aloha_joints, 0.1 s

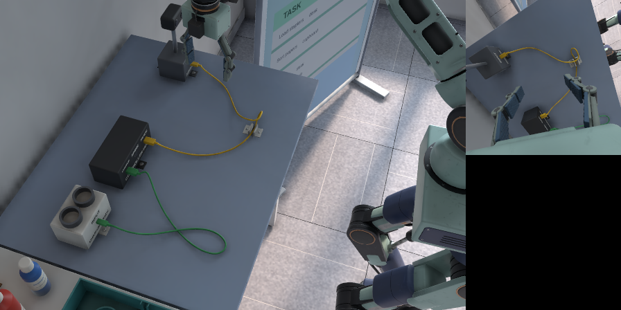R joints 38 56 54 63 -44 79 -64, 640 -139 169, 0 -1 -100, -96 28 0, 100. Torso joints 333. Base. Camera 316 782 1077, 17 -59 -79, -96 -28 0
[0.662, 0.981, 0.936, 1.104, -0.760, 1.380, -1.125, 0.72, 0.333, 0.000, 0.000, 0.000]

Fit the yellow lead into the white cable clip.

done
